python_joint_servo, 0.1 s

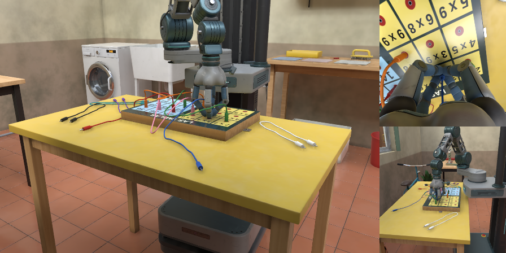R joints 50 -99 27 122 0 31 33, 384 120 54, 0 0 -100, 96 28 0, 7, tips 0 -11 152, 10 0 152, 0 15 154, -16 0 155. Torso joints 574. Base. Camera 1364 547 349, -85 -44 -31, -46 89 -1
arm.servo_j([0.881, -1.732, 0.472, 2.128, 0.003, 0.542, 0.568])
arm.gripper.move(0.007)
arm.move_thumb(0.000, -0.011, 0.152)
arm.move_index(0.010, 0.000, 0.152)
arm.move_middle(0.000, 0.015, 0.154)
arm.move_ring(-0.016, 0.000, 0.155)
torso.move(0.574)
base.move(0.000, 0.000, 0.000)

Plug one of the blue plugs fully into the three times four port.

arm.servo_j([0.880, -1.729, 0.474, 2.126, 0.001, 0.542, 0.567])
arm.gripper.move(0.012)
arm.move_thumb(0.000, -0.015, 0.152)
arm.move_index(0.014, 0.000, 0.152)
arm.move_middle(0.000, 0.019, 0.154)
arm.move_ring(-0.020, 0.000, 0.155)
